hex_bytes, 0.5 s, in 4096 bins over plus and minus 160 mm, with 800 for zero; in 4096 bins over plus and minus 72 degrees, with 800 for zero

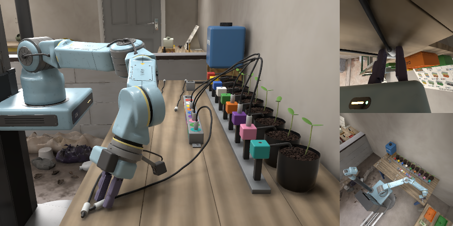R -123 343 501, -34 88 -33, 69 0 -72, 19. Base. Camera 359, 0 31 95, 100 1 0

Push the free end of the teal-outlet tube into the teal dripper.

7FF8017FF800800800FE3800800800
